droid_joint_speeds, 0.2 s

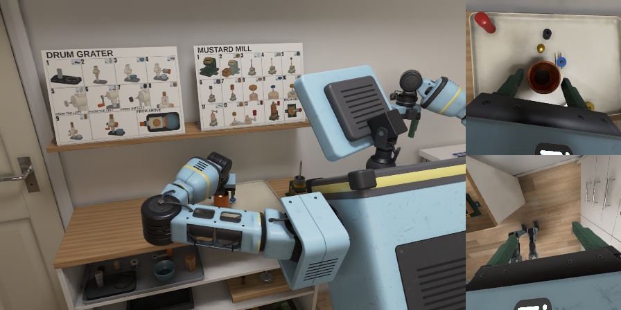R joints 163 58 -95 100 118 -115 47, 437 -334 275, 0 0 -100, 0 -100 0, 110. L joints 137 74 -100 119 80 -66 -147, 533 343 69, 48 -13 -86, -26 -97 0, 76. Torso joints 329. Base. Camera -441 551 674, 89 -23 -40, -26 -97 -1

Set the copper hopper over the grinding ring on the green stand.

[0.00, 0.00, 0.00, 0.00, 0.00, 0.00, 0.00, 0.00, -0.15, -0.03, -0.05, -0.02, -0.15, 0.15, 0.05, 0.31, 0.000, 0.000, 0.000, 0.00]
